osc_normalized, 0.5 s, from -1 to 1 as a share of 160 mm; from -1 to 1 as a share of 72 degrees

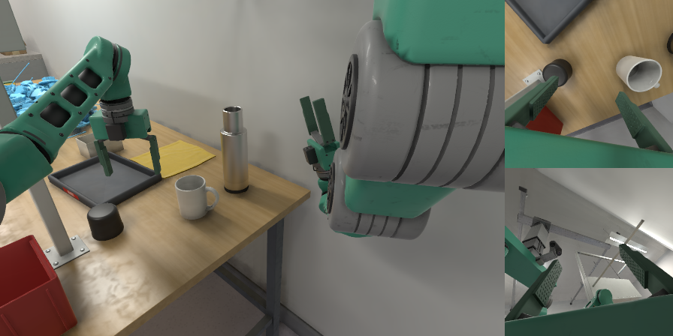R 431 -279 308, 22 29 93, 97 0 -23, 104. L 444 138 162, 0 0 -100, -4 -100 0, 104. Camera -188 -101 504, 87 -6 -49, -8 -100 -2

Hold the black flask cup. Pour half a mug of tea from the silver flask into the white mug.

[0.397, 0.420, -0.648, -0.495, 0.196, -0.176, -1.00, -0.050, 0.218, -0.179, -0.001, 0.000, -0.004, -1.00]
